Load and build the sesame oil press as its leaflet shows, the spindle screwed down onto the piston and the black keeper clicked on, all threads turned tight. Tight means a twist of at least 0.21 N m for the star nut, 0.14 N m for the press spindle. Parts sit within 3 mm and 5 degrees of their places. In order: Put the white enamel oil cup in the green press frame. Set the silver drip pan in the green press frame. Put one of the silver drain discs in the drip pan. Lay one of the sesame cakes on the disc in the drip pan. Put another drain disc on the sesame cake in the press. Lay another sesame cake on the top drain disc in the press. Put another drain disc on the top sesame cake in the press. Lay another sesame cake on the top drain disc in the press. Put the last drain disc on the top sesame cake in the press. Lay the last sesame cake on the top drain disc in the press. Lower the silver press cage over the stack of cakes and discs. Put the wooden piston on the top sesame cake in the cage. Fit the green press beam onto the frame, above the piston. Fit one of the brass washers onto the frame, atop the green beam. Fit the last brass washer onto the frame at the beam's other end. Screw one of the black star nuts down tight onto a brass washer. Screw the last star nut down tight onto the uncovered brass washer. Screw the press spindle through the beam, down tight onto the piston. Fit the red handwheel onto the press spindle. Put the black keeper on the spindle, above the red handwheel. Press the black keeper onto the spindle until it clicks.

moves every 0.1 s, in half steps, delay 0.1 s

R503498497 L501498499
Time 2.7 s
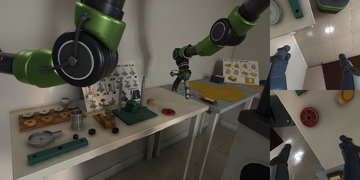C518 R575576479500600500473500596126t500425646i512574647m488574647e592489418 L397576330500600500527500404126t500575645i512426647m488426647e477513330

B503499499
B512498496
B523496492
B534495489
B542493486
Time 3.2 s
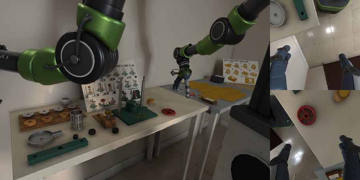C518 R577575484500600500475500597126t500425646i512574647m488574647e593489423 L397576338500600500525500403126t500575645i512426647m488426647e477513336

B548492484
B550491483
B549491484
B545492485
B538493487
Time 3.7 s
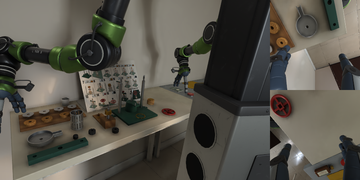C518 R585576510500600499481501598126t500425646i512574647m488574647e597489446 L396576375500600499519499402126t500575645i512426647m488426647e476513365

B528495490
L502498494 B517497494
hold
hold
hold
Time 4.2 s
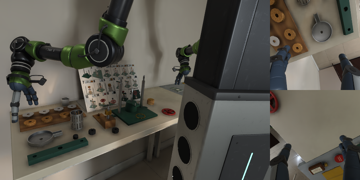C518 R589576520500600499483501599126t500425646i512574647m488574647e600490457 L397576390500600500517500401126t500575645i512426647m488426647e476513381

hold
hold
hold
hold
hold
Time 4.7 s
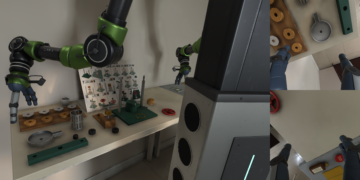C518 R588576520500600500483500599126t500425646i512574647m488574647e599489457 L397576389500600500517500401126t500575645i512426647m488426647e476513381

hold
R484496497502504501500t500501500i500499500m500499500 L502480504500502500500t500498500i500502500m500502500
R465496502504510501500t500510500i500490500m500490500 L503462518502508501500t500490500i500510500m500510500
R434504508510526503500t500512500i500488500m500488500 L502444554504526501500t500488500i500512500m500512500
R410516509516544508500t500511499i500489499m500489499 L504440586509546502500t500489500i500511500m500511500
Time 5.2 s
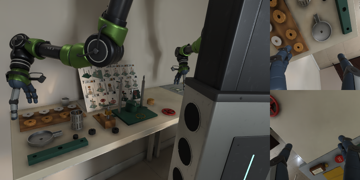C518 R585575520500600501486499599120t500431646i512568647m488568647e598488458 L397572391500600500514500401120t500569646i512432647m488432647e476513381

R393524507520562514500t500510499i500490499m500490499 L507448614510564503500t500489500i500511500m500511500
R385526504520570517500t500511500i500489500m500489500 L508464629512574505500t500489500i500511500m500511500
R382526498518576520500t500512500i500488500m500488500 L509486634512578507500t500489500i500511500m500511500
R378526490512576523500t500504501i500497501m500497501 L507504636514578509500t500489500i500511500m500511500
R381520474505578522500t500516500i500488500m500488500 L507524636512578510500t500497500i500502500m500502500
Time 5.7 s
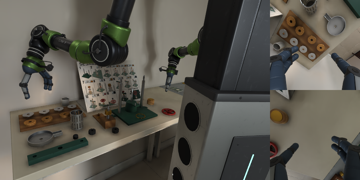C518 R561581522495599515532487594086t500448646i512551647m488551647e593492453 L397565416499600508466507406086t500552646i512449647m488449647e479513385

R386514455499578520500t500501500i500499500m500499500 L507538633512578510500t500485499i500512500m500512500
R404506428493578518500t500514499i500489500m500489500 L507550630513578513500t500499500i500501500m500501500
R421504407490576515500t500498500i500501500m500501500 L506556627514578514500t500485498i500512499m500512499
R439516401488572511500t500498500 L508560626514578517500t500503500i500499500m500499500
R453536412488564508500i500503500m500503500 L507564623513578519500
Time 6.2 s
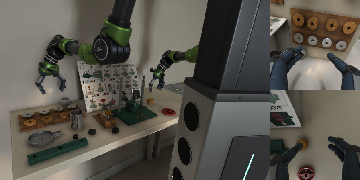C518 R539584510493598517579495561070t500457646i512544647m488544647e591502438 L398574445498599517420508440063t500539645i512459647m488459647e480512390

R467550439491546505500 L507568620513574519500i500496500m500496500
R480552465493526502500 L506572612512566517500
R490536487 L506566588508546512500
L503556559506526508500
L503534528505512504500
